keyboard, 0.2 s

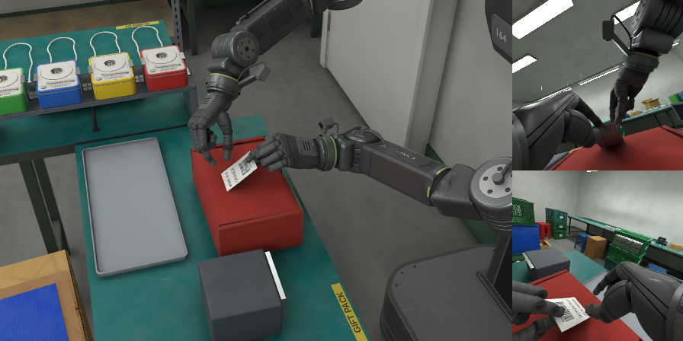R -73 727 892, 22 87 -45, -77 -13 -62, 9, tips 12 24 104, 13 54 105, 5 37 62, -8 34 56, -18 32 50. L -15 728 888, -88 47 1, 43 81 40, 0, tips 13 -33 103, 14 -41 105, 5 -38 52, -8 -36 47, -18 -35 43. Base. Camera 852, -1 65 76, 100 1 0

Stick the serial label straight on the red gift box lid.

R> d3 f7 s9 x1 L> d2 f6
